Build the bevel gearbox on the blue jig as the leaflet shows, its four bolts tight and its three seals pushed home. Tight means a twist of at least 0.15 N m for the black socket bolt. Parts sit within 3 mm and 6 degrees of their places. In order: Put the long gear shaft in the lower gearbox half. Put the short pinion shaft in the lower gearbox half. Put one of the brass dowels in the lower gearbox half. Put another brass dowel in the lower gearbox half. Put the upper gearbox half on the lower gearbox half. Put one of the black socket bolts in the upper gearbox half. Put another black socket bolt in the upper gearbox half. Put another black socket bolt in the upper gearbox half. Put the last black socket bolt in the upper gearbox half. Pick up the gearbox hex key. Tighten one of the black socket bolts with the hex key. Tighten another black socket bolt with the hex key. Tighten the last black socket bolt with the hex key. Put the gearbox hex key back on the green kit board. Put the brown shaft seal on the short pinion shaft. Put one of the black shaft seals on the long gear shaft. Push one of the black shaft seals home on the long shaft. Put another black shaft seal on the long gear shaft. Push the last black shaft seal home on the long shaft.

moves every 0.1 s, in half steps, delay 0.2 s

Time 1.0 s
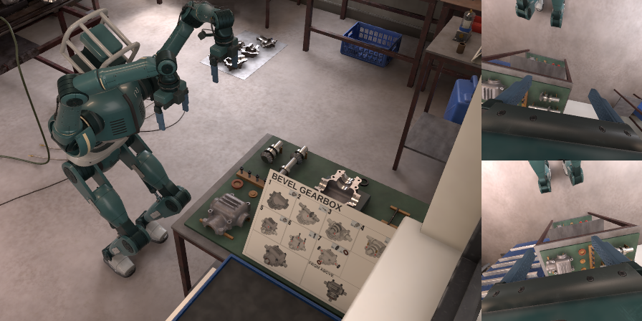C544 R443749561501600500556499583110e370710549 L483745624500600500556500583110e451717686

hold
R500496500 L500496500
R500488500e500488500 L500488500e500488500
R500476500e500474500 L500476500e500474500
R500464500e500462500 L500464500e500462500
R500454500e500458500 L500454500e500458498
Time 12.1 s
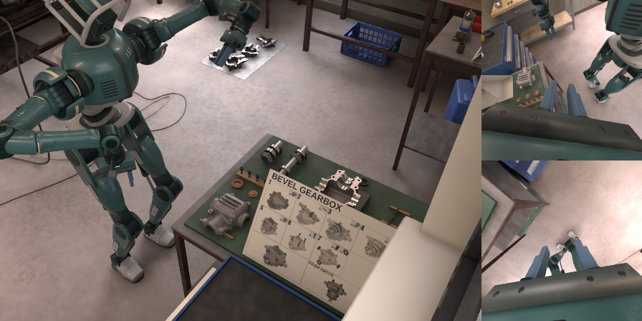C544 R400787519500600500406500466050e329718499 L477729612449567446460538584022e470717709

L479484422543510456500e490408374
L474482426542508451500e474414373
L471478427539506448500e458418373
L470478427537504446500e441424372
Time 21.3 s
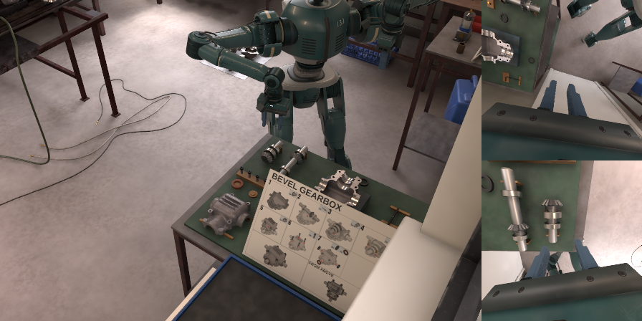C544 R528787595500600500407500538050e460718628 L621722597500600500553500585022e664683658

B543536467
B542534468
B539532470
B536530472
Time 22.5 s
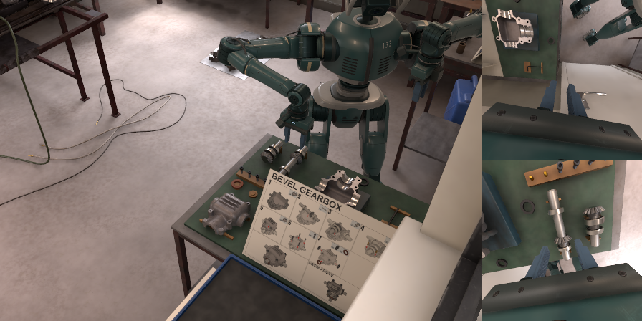C544 R546787572500600500418500557050e489718618 L637722553500600500570500571022e694683601

hold
hold
hold
hold
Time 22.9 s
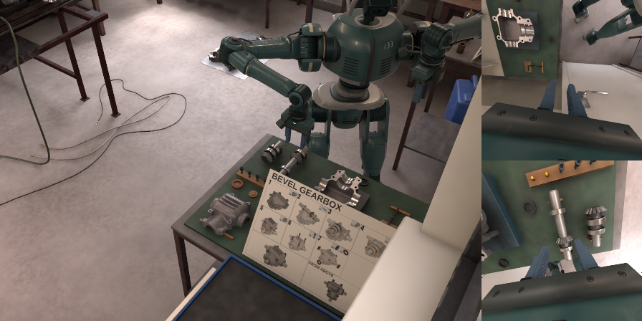C544 R547787571500600500418500557050e490718618 L638722553500600500570501571022e695683599

R498536498
R496572497498502502500e498536487
R496580499498502502500e498538487
R496568499
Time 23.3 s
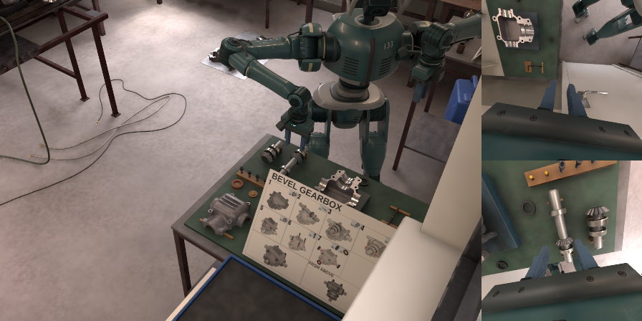C544 R546792571500600500418499557050e490719617 L638722553500600499570501571022e695683599

R498552500498500500500
R500542500e499524496
R500536500498500500500e498524498
R500534500
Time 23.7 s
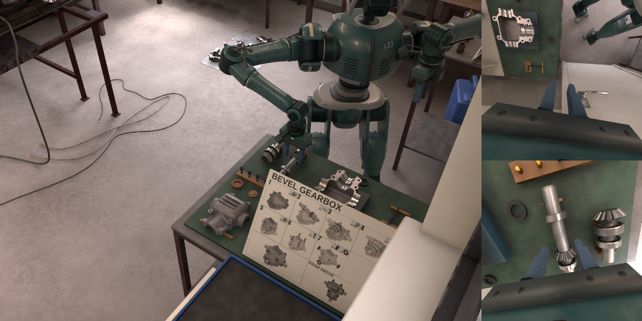C544 R546805571499600499419500558050e490725615 L638722553500600500570501571022e695683599

R500520500
R500508500
hold
R500500500500500500460
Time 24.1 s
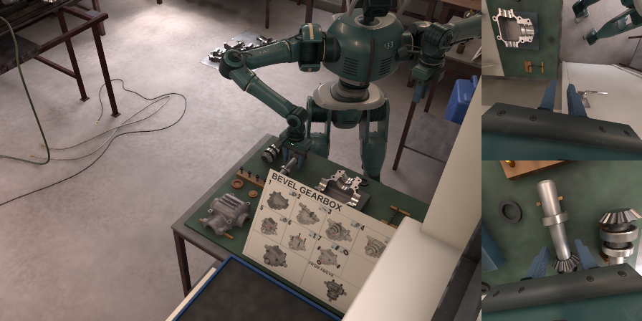C544 R546811571499600498419500558050e490729614 L638722553500600500570501571022e695683599

R500500500500500500460
R500500500500500500460
R500500500500500500464
hold
hold
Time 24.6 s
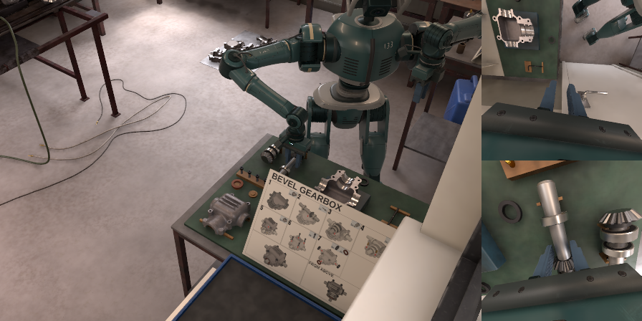C544 R546811571499600498419500558028e490729614 L638722553500600500570501571022e695683599

hold
hold
R500476500
R500450500500498500500
R500416498500484500500
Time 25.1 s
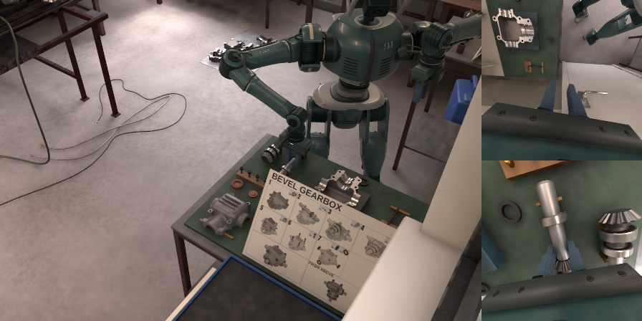C544 R546811571499600499419500558025e490729614 L638722553500600500570501571022e695683599

R502392498500466502500
R508382491500450502500
R514390480500442500500e509462494
R529414455502440500500e528460461
